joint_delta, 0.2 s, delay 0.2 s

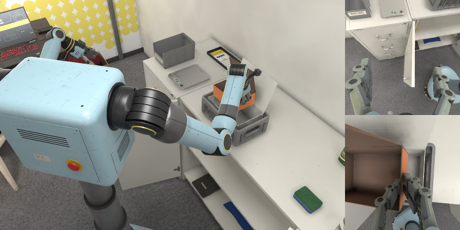R joints 26 28 82 18 -87 -143, 568 -476 1062, 36 -17 -92, -64 -76 -11, 2. L joints 35 20 79 54 -93 -54, 604 260 1141, 33 -57 -76, -86 -52 2, 104. Torso joints 657. Camera -481 -465 1987, 67 22 -71, 26 -96 -4

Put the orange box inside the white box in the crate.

R500499498500504500498 L499500499500502498500 T468
